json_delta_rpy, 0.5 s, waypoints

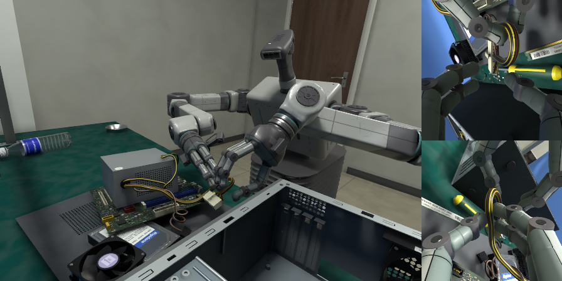R 775 192 104, 27 93 -25, 56 6 83, 4, tips 0 -13 147, 12 7 148, -12 9 148. L 794 250 125, 73 -15 -67, -60 35 -72, 30, tips 0 24 145, 12 -23 147, -12 -23 147. Camera 1114 528 355, -65 -70 -31, -74 67 5

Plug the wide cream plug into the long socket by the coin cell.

{"right": {"position": {"x": -0.2, "y": 0.2, "z": 0.3}, "rotation": {"roll": 0.0, "pitch": -0.1, "yaw": 0.1}, "grip": 0.00, "thumb": {"thumb_x": 0.0, "thumb_y": 19.7, "thumb_z": -9.5}, "index": {"index_x": 0.0, "index_y": -15.0, "index_z": -6.9}, "middle": {"middle_x": 0.0, "middle_y": -16.5, "middle_z": -7.7}}, "left": {"position": {"x": 1.3, "y": -4.7, "z": -5.4}, "rotation": {"roll": -1.3, "pitch": -3.3, "yaw": 0.8}, "grip": 0.23, "thumb": {"thumb_x": 0.0, "thumb_y": 0.5, "thumb_z": 0.1}, "index": {"index_x": 0.0, "index_y": 0.1, "index_z": 0.1}, "middle": {"middle_x": 0.0, "middle_y": 0.1, "middle_z": 0.1}}}
